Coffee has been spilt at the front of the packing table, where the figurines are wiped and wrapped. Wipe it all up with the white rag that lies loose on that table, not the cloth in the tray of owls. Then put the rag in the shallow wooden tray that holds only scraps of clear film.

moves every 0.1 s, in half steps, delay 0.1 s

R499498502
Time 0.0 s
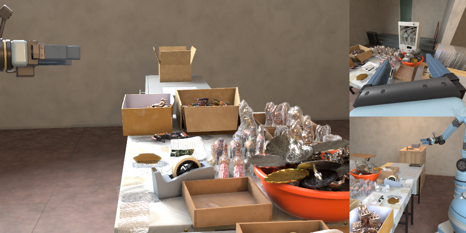C515 R446533490592507539540478411094e323459519

R505498510500500503500
R511498523499502507500
R523502544499504513500
R534506564497506519500
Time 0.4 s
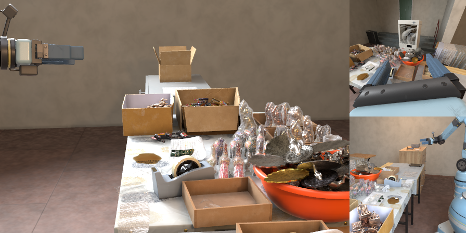C515 R448533493592510538540479411094e322459520

R543514578497508524500
R545520588497508527500
R548530590499508526500
R548538590497508524500
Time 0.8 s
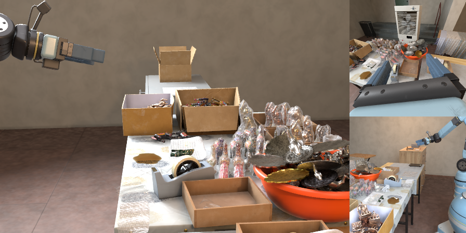C515 R458537510590527534538485409094e318459523

R547544589497508524500
R545546588497508524500
R545552585499508523500
R542556582497506521493
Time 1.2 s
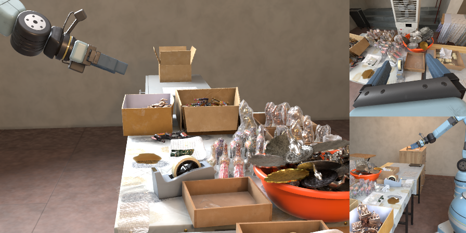C515 R468547529586543528535490407094e325459522

R540556578497506519500
R539554574498504514500
R532550563499504513494
R521534543501502508500
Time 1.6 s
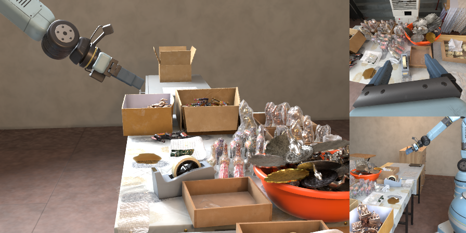C515 R477559545581554524532493406083e340460519

R512520529500502506500
R511516521
R510516519499502504500
R510516519
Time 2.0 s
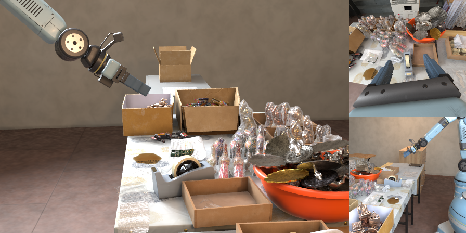C515 R480565551579557522531494405081e349461519

R510516522500500503500
R510516522500500503495
R513520522500502506500
R515526532499502507500
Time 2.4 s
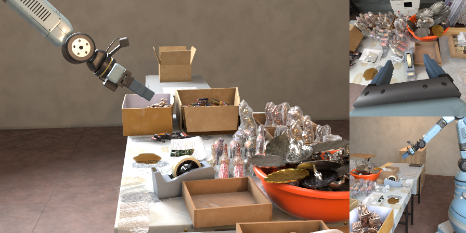C515 R482569556577560522531495405081e354462523

R516530533498502506500
R516530536499502504500
R521540543499504507494
R531558556499504510500
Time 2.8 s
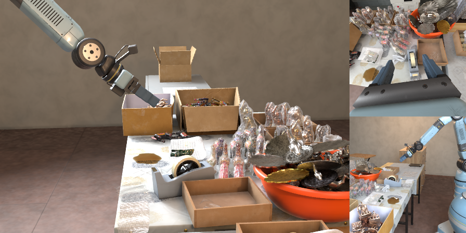C515 R486576563575563520530496405072e360464532

R536570571499504513495e563538582
R537574570499504513500e564544585
R536574571498504511495e562548581
R536576569498504511500e563552571
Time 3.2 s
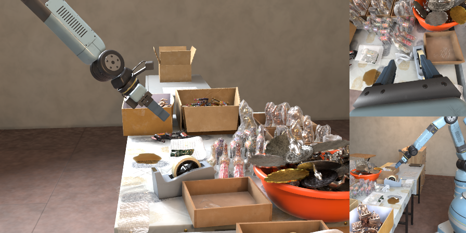C515 R494591577569570518527498404061e373472548

R534576567498504511495e562556563
R534576564501504511500e563558553
R531574565501502511497
R529568558499502510500
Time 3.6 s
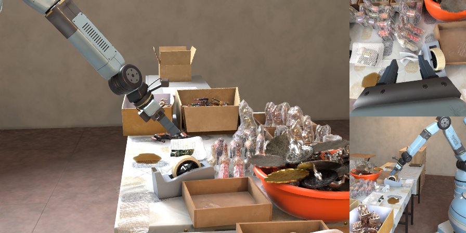C515 R501608592563576515525499403052e386484562

R524554545499502507500
R515538534499502504500e532532515
R508520518e520518504
R503506508e510508501
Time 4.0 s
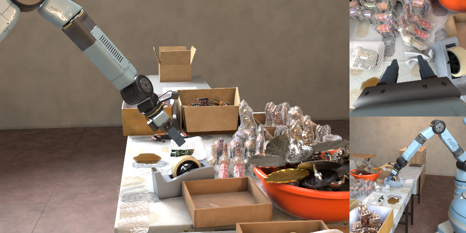C515 R506619601559579514523499403052e396493567

R502498501502500501497e502502501
R500496500502500501497
hold
hold
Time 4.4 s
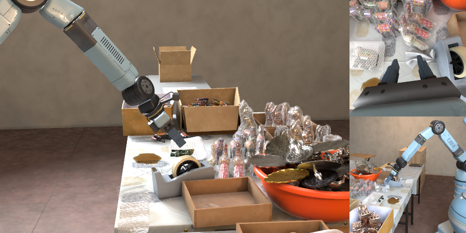C515 R506620601559580514523500403049e398494567

hold
hold
hold
R497496500
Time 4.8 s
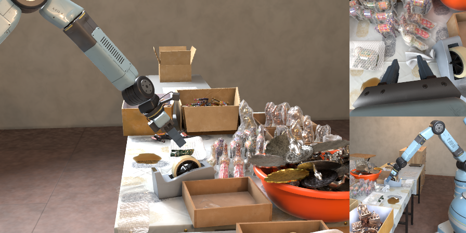C515 R506620601559580514523500403049e397494567

hold
R500496500
hold
hold
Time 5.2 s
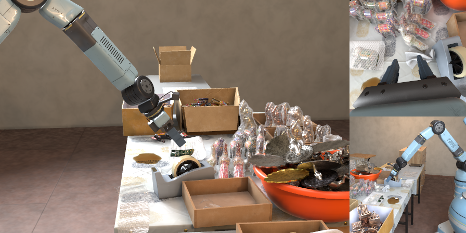C515 R506619601559580514523500403049e397494567

hold
R504510501
R511526502
R520548502
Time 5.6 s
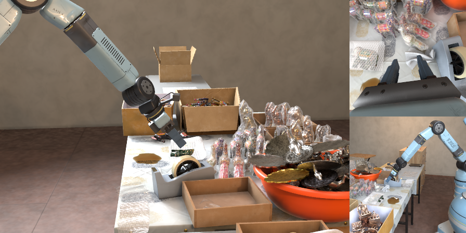C515 R507621601559580514523500403049e398495567

R524560503
R526562504
R521556503
R516546500
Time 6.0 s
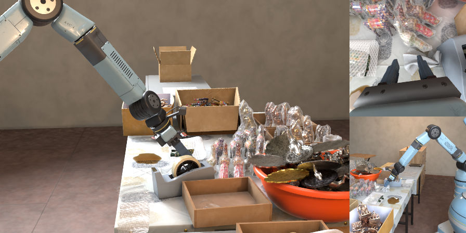C515 R512634601559580514523500403049e405504572

R509534502
R504530501
R503530503
R504528501
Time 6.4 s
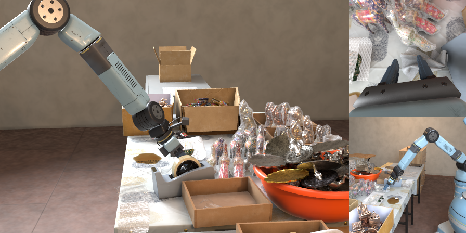C515 R514642602559580514523500403049e408510576

R503524500
R500512500
hold
R499500502500500500490
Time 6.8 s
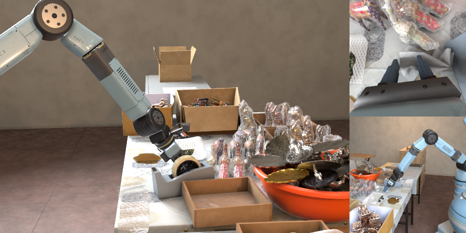C515 R515646602559580514523500403049e410514579

R500500500500500500460
R500500500500500500490
R500500500500500500490
R500500503500500500490
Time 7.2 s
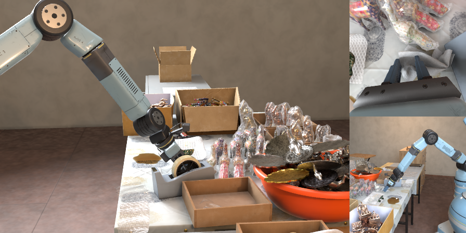C515 R515646602559580514523500403039e409515579

R499500502500500500490
R499500502500500500490
R499500502500500500490
R499500502502500501490
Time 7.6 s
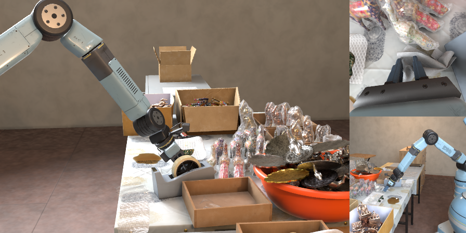C515 R515646602559579513523499403029e409515580

R499500502502500501490
R500500500500500500491
R499500502500500500491
R499500502500500500495
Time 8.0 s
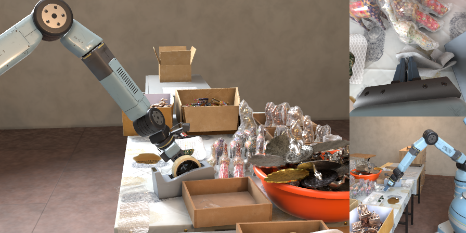C515 R515646602559579513523499403008e409515580

hold
hold
hold
hold
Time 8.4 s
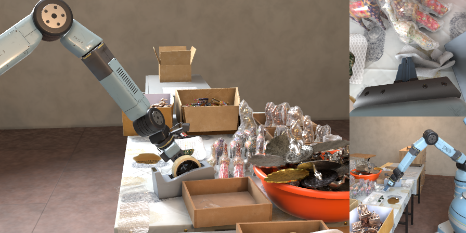C515 R515646602559579513523499403002e409515580

hold
hold
hold
hold
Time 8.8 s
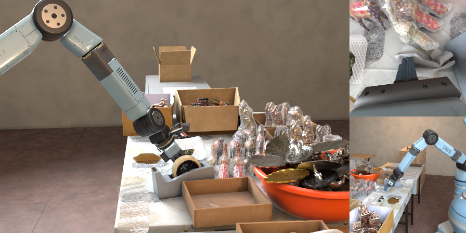C515 R515646602559579513523499403002e409515580

hold
hold
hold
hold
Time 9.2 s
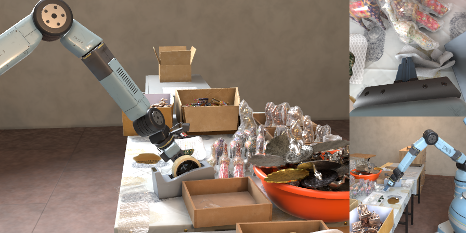C515 R515646602559579513523499403002e409515580

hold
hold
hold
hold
